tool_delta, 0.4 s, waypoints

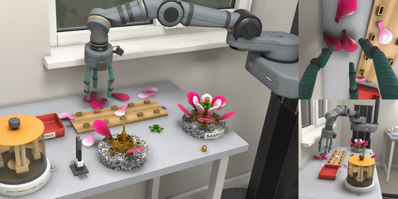R -149 680 1311, -4 98 17, 98 7 -20, 77. Base. Camera 746, 3 47 88, 100 -7 0

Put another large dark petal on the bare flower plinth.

R511496516502508513500
